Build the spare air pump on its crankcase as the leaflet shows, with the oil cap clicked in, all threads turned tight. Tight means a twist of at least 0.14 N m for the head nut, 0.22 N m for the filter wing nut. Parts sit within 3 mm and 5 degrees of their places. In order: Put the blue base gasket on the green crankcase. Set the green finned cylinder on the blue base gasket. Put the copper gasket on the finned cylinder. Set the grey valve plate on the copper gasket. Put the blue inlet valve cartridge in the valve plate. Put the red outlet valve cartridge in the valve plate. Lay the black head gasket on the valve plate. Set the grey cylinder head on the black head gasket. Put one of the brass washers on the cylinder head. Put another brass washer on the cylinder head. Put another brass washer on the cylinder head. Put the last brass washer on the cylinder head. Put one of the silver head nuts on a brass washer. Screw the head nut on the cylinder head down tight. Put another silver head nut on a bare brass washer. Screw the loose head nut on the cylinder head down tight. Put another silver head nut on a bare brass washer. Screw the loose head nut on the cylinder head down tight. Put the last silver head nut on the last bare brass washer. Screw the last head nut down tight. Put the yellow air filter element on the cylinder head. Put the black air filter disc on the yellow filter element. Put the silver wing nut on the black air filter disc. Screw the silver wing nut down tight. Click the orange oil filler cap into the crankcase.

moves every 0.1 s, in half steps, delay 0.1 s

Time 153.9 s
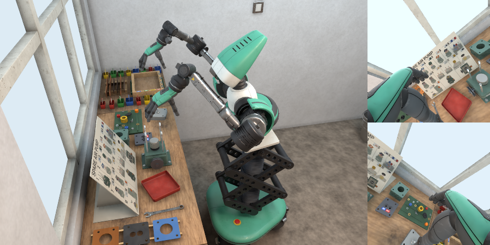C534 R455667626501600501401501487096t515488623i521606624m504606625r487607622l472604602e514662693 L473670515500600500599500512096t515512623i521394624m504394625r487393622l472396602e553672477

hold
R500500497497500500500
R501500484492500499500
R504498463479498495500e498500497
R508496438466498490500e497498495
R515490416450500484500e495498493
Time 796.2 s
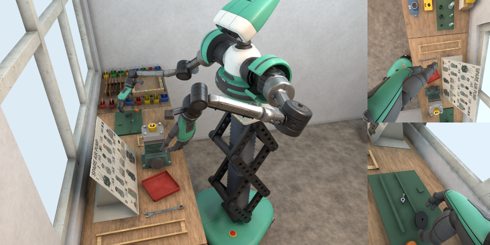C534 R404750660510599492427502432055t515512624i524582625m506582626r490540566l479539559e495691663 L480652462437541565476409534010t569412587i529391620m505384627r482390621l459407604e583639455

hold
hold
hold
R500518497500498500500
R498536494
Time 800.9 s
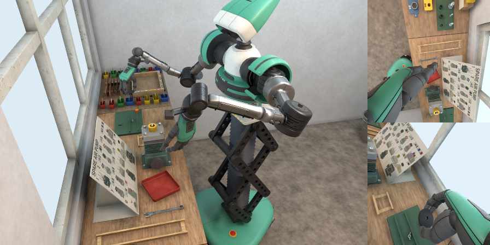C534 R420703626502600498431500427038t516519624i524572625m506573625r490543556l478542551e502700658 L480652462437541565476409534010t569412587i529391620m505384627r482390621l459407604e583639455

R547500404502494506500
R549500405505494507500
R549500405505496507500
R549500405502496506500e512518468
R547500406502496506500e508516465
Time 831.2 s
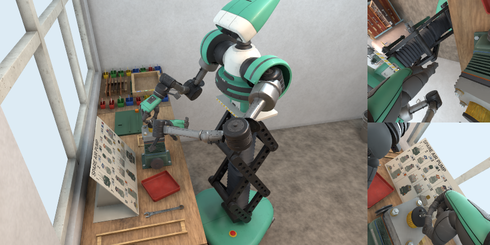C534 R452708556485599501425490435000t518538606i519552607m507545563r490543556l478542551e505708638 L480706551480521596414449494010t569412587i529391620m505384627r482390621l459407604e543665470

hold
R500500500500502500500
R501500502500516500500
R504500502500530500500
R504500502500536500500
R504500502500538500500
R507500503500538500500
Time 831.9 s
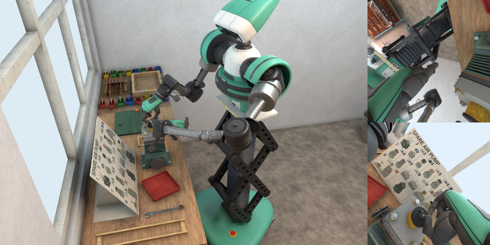C534 R452708557486599505411490455000t518538606i519552607m507545563r490543556l478542551e506709632 L480706551480521596414449494010t569412587i529391620m505384627r482390621l459407604e543665470

R507500503500538500500
R506500501502538499500
R506500501502536499500
R506500501500536500500
R507500500500538500500
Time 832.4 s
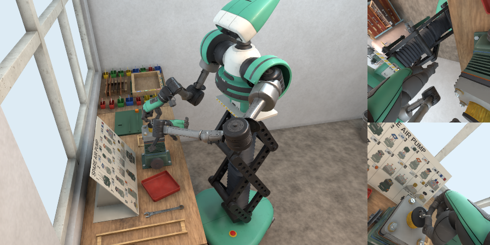C534 R453708558488599509402490485000t518538606i519552607m507545563r490543556l478542551e507710625 L480706551480521596414449494010t569412587i529391620m505384627r482390621l459407604e543665470

R506500498500538500500
R506500498502534499500e516500457
R504500499502522499500
hold
hold
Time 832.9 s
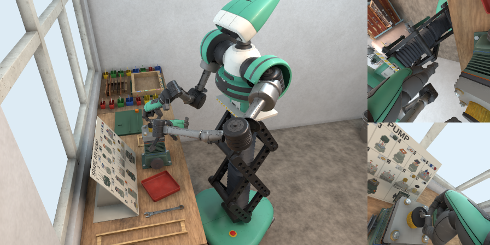C534 R454708558492599512401490513000t518538606i519552608m507545563r490543556l478542551e509709615 L480706551480521596414449494010t569412587i529391620m505384627r482390621l459407604e543665470

hold
R502498499e507502495
R502496499e508502494
hold
hold
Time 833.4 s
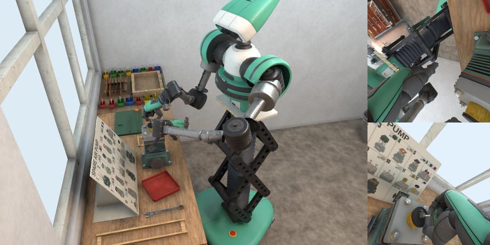C534 R454708558492599512401490512000t518538606i519552608m507545563r490543556l478542551e511710614 L480706551480521596414449494010t569412587i529391620m505384627r482390621l459407604e543665470

hold
Rt500504498i501495497
Rt499500500i500499500
Rt500499500i500501500
Rt501498500i500502500
Rt501498500i500502500
Rt500497500i499503500
Ri500503499
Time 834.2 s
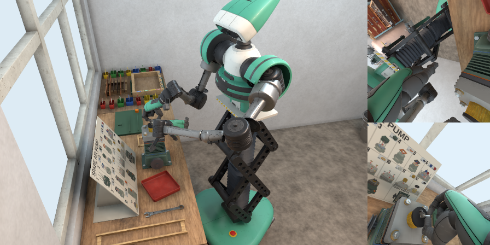C534 R455707558491599512401490512000t518536606i519554608m507545563r490543556l478542551e510710614 L480706551480521596414449494010t569412587i529391620m505384627r482390621l459407604e543665470

Rt500499500i500505499m500499503r500499502l500499501
Ri500504500m500499507r500497503l501498505
Rm500498508r500498506l500499503
R500488500m500499507r500499504l501498505e508500487
R500468500t499500500l500500503e521500464
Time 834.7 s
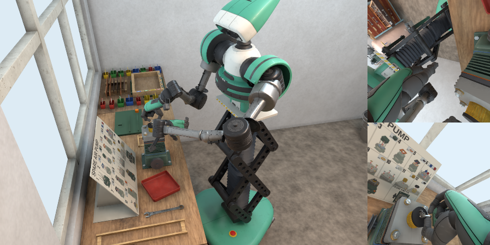C534 R455707558491599512401490512002t518534606i519560608m507544569r490540559l478541554e510710614 L480706551480521596414449494010t569412587i529391620m505384627r482390621l459407604e543665470

R500454500m500500503r500500502e528496449
R502452499r500500502l500500502e527492447
R500462500r500500502e519492460
Rr500500502
Rr500500502l501500501
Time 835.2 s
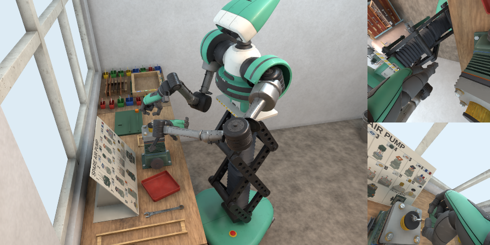C534 R455697558491599512401490512002t517534606i519560608m507543574r490540564l478540558e516708602 L480706551480521596414449493010t569412587i529391620m505384627r482390621l459407604e543665470

Rr500500502
hold
Rt504502501i499503502m500500501
R502498499t524513502i498519509m499503517r500499505l500499501
Rt541529495i500552508m497528545r499509535l499500516
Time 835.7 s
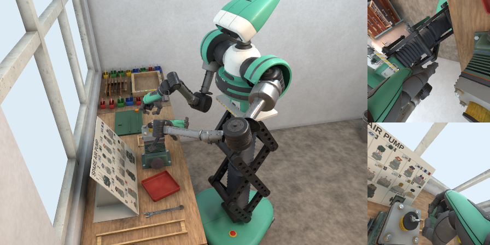C534 R454697558491599512401490512002t518534607i518561609m507543574r490540566l479540559e516708603 L480706551480521596414449494010t569412587i529391620m505384627r482390621l459407604e543665471

Rt542544482i505569493m497580544r494551554l492520540
Rt523551470i507560480m499600515r493595532l484563538
Rt499545469i509533480m501582482r494595496l480578512
Rt492527479l485560488
Rt496510491i502500501m500511490
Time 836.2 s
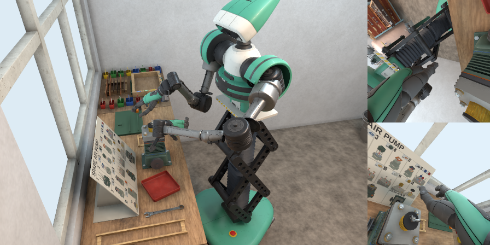C534 R454697558491599512401490512032t564597578i525641599m504647609r483634607l461606599e516708602 L480706551480521596414449494010t569412587i529391620m505384627r482390621l459407604e543665470

Rt499494505i495480518m499482512r500496504l498505495
Rt494478513i490448529m499428519r502455521l503479512
Rt482464514i492419523m501399486r505411504l512442511
Rt469456503i497432510m503418456r507410465l519425481
Rt471463496i501458499m502462454r506445447l515444460
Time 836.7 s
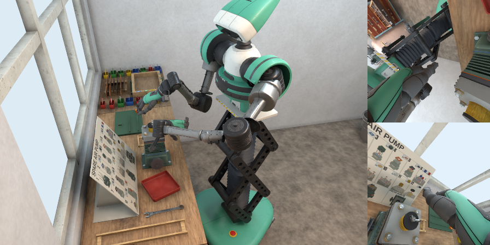C534 R454697558491599512401490512000t548576588i516578629m505562611r486573616l466578603e516708602 L480706551480521596414449494010t569412587i529391620m505384627r482390621l459407604e543665470

Rt479477495i500487498r503484461l510478462
Rt490489496i499497499m500499493
Ri500496499l501500494
R497500500499494498500t498498497i500495498m500500499
R495502496497482495500e487502519
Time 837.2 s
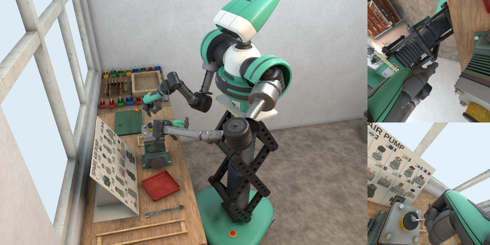C534 R455697558491599512401490512000t522546582i517553626m506543575r490540566l477538561e516708603 L480706551480521596414449494010t569412587i529391620m505384627r482390621l459407604e543665470

R492504496494472495500t499499499e472504534
R489504495493468493500e464502542
R487506495492466491500e462498546
R487504492490464490500e470496541
R490508492492466491500e475498537
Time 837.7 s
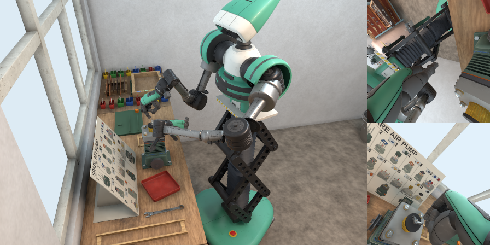C534 R452698556496600505401496485000t521544580i517548624m506543575r490540566l478538560e508708613 L480706551480521596414449494010t569412587i529391620m505384627r482390621l459407604e543665470

R491510494493470493500e477498538
R493516497494480495500e480498538
R496524498496490498500e486498539
R501524504e490498538
R506510515500500500500e492498535
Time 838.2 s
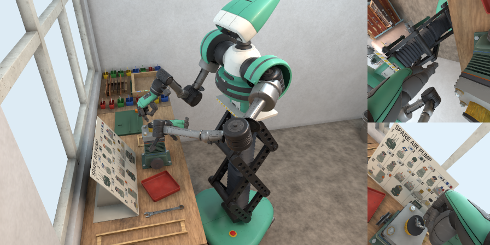C534 R450703554500600500406500466000t521544580i517548624m506543575r490540566l478538560e503708623 L480706551480521596414449494010t569412587i529391620m505384627r482390621l459407604e543665470

R509502520e497500527
R515500519e504504519
R519500513
R522498507
R522500500
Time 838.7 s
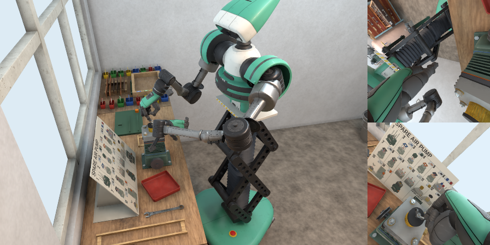C534 R454704559500600500406500467000t521544580i517550625m506543575r490540566l478538560e504708628 L480706551480521596414449494010t569412587i529391620m505384627r482390621l459407604e543665470

R524500493i500497499
R522500487i501496499
R518500480i501495499e494496492
R510500476e485490493
R502498472i501494498e480488492
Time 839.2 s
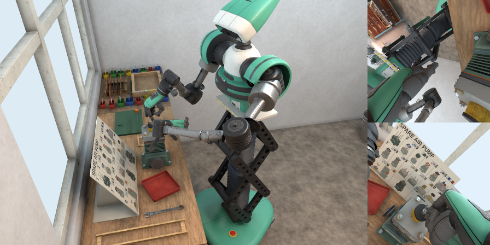C534 R459704556500600500406500467000t521544580i517550625m506543575r490540566l478538560e503708627 L480706552480521596414449494010t569412587i529391620m505384627r482390621l459407604e543665470

R495498472e482490488
R487500478e486492488
R481500484i500501500
R476500490i500502501
R474500498i499504502
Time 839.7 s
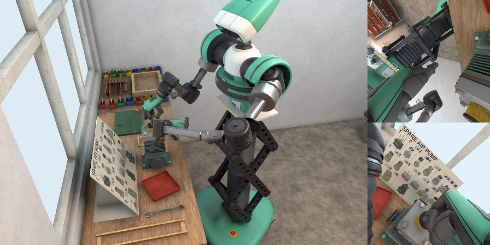C534 R456704551500600500406500466000t521544580i519541621m506543575r490540566l478538560e500706624 L480706551480521596414449493010t569412587i529391620m505384627r482390621l459407604e543665470

R476502507i499506503
R478500513
R482500520i499507502
R488500525i499507502
R497500527i499506501
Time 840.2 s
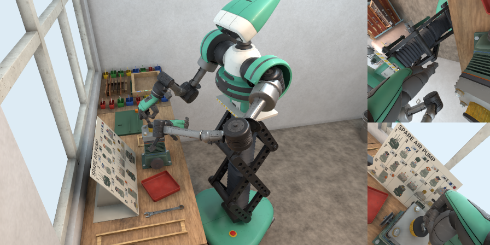C534 R451704553501600500406500466000t521544580i518545624m506543575r490540566l478538560e499705626 L480706551480521596414449493010t569412587i529391620m505384627r482390621l459407604e543665470

R504500527i498506501
R512500524i498507501
R518500519
R524500513i499505501
R525500504
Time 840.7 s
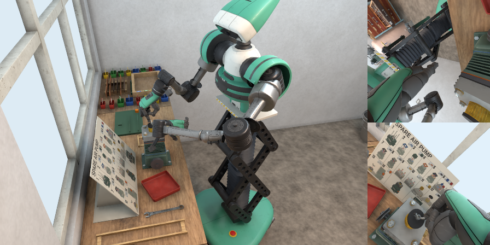C534 R453704558500600500406500467000t521544580i517551625m506543575r490540566l478538560e501707630 L480706551480521596414449494010t569412587i529391620m505384627r482390621l459407604e543665470

R524500496i499502500
R522500490i499500500
R519500482
R513500476i500498499
R508498473
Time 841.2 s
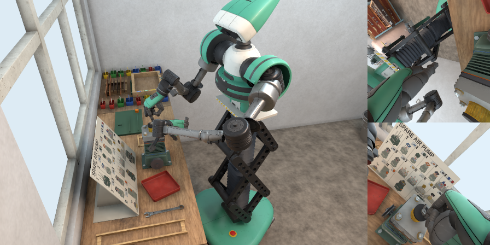C534 R458704557500600500406500467000t521544580i516553626m506543575r490540566l478538560e502707629 L480706552480521596414449494010t569412587i529391620m505384627r482390621l459407604e543665470

R500498468i500496499
R491500472i500501500
R484500480i499502501
R478500486i499503501
R475500496i499502501
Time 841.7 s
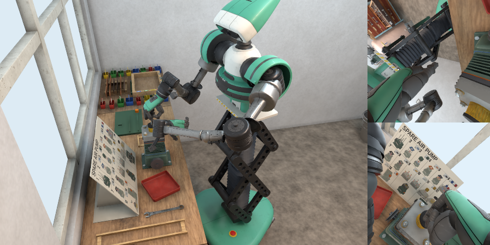C534 R457704551500600500406501466000t521544580i518545623m506543575r490540566l478538560e500706624 L480706551480521596414449493010t569412587i529391620m505384627r482390621l459407604e543665470

R473500504
R476500512i499505502
R480500516i498507502
R486500522i498507502
R494500526i499506502
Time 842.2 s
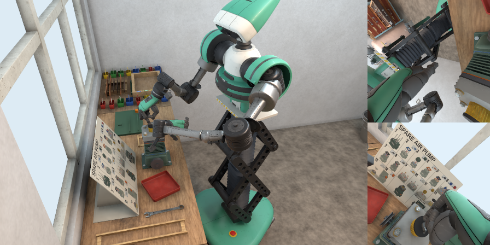C534 R451704552500600500406500467000t521544580i517546624m506543575r490540566l478538560e499706626 L480706551480521596414449493010t569412587i529391620m505384627r482390621l459407604e543665470

R502500528i499506502
R508500526
R516500520
R522500511i499500500
R519498506
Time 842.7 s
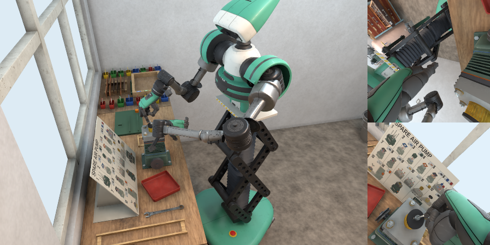C534 R453704559500600500406500467000t521544580i516554626m506543575r490540566l478538560e502707630 L480706552480521596414449494010t569412587i529391620m505384627r482390621l459407604e543665470

Ri500499499
Ri501495498
Ri501495499
R500500500
R506500498i500498500
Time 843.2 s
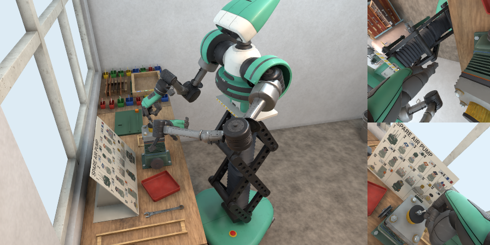C534 R455704559500600500406500467000t521544580i517550625m506543575r490540566l478538560e502707631 L480706551480521596414449494010t569412587i529391620m505384627r482390621l459407604e543665470

R517500496
R520500491
R519500485
R513498481
R507498478
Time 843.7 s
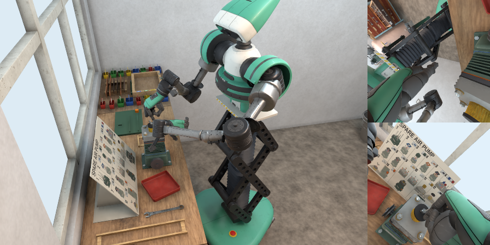C534 R458704557500600500406500467000t521544580i517548624m506543575r490540566l478538560e503708629 L480706551480521596414449494010t569412587i529391620m505384627r482390621l459407604e543665470

R498500477
R492500479
R486500480
R480500482
R476502490i499504501
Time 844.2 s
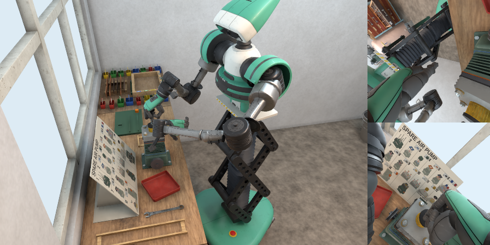C534 R457704551500600500406500467000t521544580i518545624m506543575r490540566l478538560e501706624 L480706552480521596414449494010t569412587i529391620m505384627r482390621l459407604e543665470

R473500499
R476500507
R480500516i499504501
R486500522
R491500526i499505502e497498524
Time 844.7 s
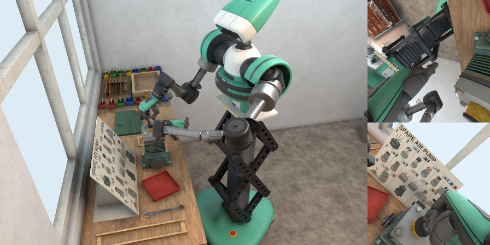C534 R452704552501600500406500466000t521544580i518545623m506543575r490540566l478538560e500706625 L480706551480521596414449493010t569412587i529391620m505384627r482390621l459407604e543665470

R498500526
R504500527i499505502
R512500524i499504501
R520500518i500502500
R526500509i500498499
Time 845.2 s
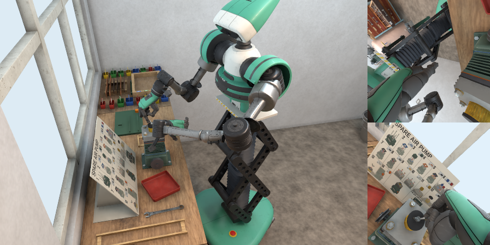C534 R452704558500600500406500467000t521544580i516554626m506543575r490540566l478538560e501706631 L480706551480521596414449494010t569412587i529391620m505384627r482390621l459407604e543665471

R527500501i501493498
R526500492i501493498
R526500482i502488497
R522498475i501495499
R510498476i500498499
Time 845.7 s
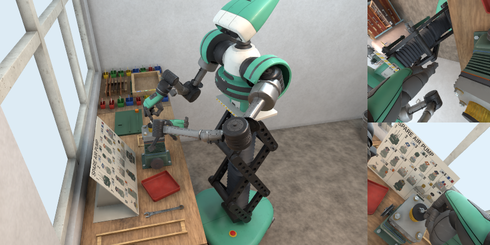C534 R458704557500600500406500467000t521544580i517548625m506543575r490540566l478538560e503707629 L480706552480521596414449494010t569412587i529391620m505384627r482390621l459407604e543665471

R501500477
R494500477i500501500
R487500482i500502501
R483500485i500502501
R480500489
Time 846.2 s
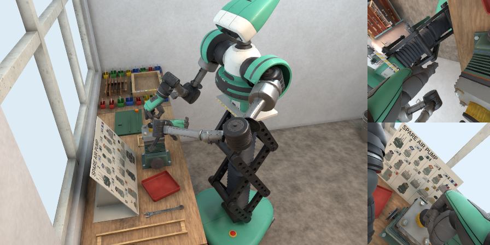C534 R458704552500600500406501467000t521544580i518544623m506543575r490540566l478538560e501707625 L480706551480521596414449494010t569412587i529391620m505384627r482390621l459407604e543665470

R477500494i499504501
R475500503
R476500512
R481500518
R487500524i499505502
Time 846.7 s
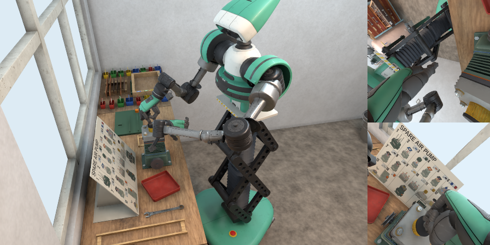C534 R452704552501600500406501466000t521543580i518544623m506543575r490540566l478538560e499705625 L480706551480521596414449493010t569412587i529391620m505384627r482390621l459407604e543665470

R494500526
R502500528i499506502
R510500525i499505501
R518500519
R524500513
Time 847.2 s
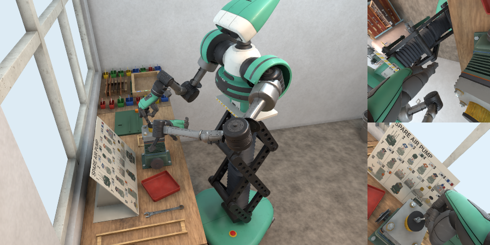C534 R452704558500600500406500467000t521544580i516552626m506543575r490540566l478538560e501707630 L480706551480521596414449494010t569412587i529391620m505384627r482390621l459407604e543665471

R525500504i500499500
R525500497i500499500
R525500490
R520500484
R514500478i500497499
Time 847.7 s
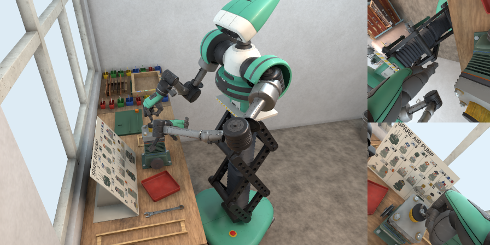C534 R458705558500600500406500467000t521544580i516553626m506543575r490540566l478538560e503708630 L480706552480521596414449494010t569412587i529391620m505384627r482390621l459407604e543665471

R508498480i500496499
R505498487
R502498496
R499496508i501495498
R492484510i501495498
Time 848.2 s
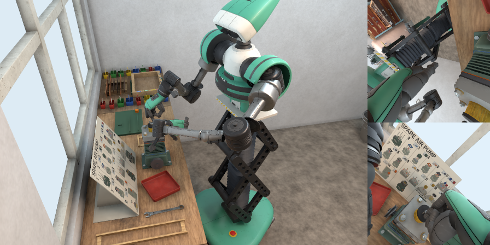C534 R459704556500600500406500467000t521544580i517549625m506543575r490540566l478538560e503708629 L480706552480521596414449494010t569412587i529391620m505384627r482390621l459407604e543665471

R491466504i500499500
R487460492i500499500
R479470483i500500501
R480482485i500501500
R490490492
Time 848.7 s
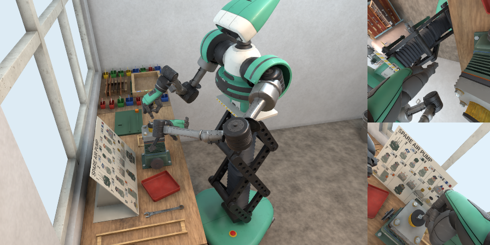C534 R455697554500600500406500467000t521544580i518546624m506543575r490540566l478538560e498704623 L480706551480521596414449494010t569412587i529391620m505384627r482390621l459407604e543665470

hold
Ri500502501
Ri500502501
R500500500t500501502i499505501
Rt499499516i499518504m500501511
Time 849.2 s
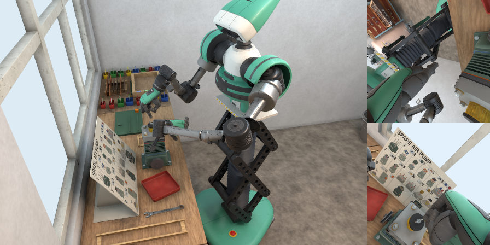C534 R454696554500600500406500467000t521544580i518547624m506543575r490540566l478538560e498704623 L480706551480521596414449494010t569412587i529391620m505384627r482390621l459407604e543665471

Rt497482538i500536505m499513534
Rt495453541i504549501m499544547
Rt496449526i505539498m501558537l501501500
Rt497461506i506528495m502548517
Rt499482498m501526502
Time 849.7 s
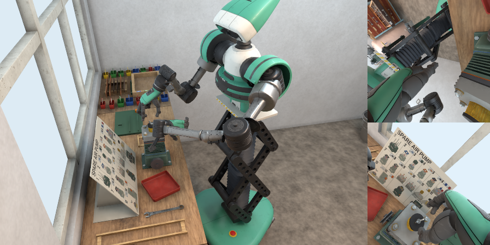C534 R454696554500600500406500467078t516499625i521594627m505590625r490540566l478539559e498704623 L480706551480521596414449494010t569412587i529391620m505384627r482390621l459407604e543665471

hold
hold
R500500500500488500500t500510501i500493501m500494500
R502500499500476500500t500511501i500488501m500488500
R501500502500468500500t500512501i500488501m500488500
